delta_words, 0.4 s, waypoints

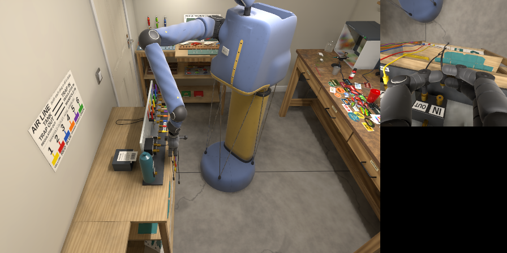R -113 1149 1000, -9 98 19, 6 20 -98, 1, tips 0 -13 160, 15 6 161, -15 13 162. Base. Camera 2076, 0 69 73, 100 0 0

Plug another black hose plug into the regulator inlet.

R left 16 down 8 tipaway 0 close 1t500515490i500488493m500486492 B500500500
